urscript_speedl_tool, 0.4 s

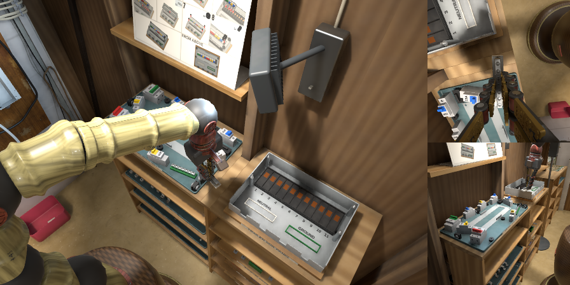R -28 774 490, 4 99 11, -78 10 -61, 9. Base. Camera 919, -1 79 61, 100 1 0

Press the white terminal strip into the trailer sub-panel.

speedl(in_tool([0.217, -0.075, 0.023, -0.03, 0.01, -0.22]), a=5)
rq_move(255)
set_base([0.000, 0.000, 0.000])
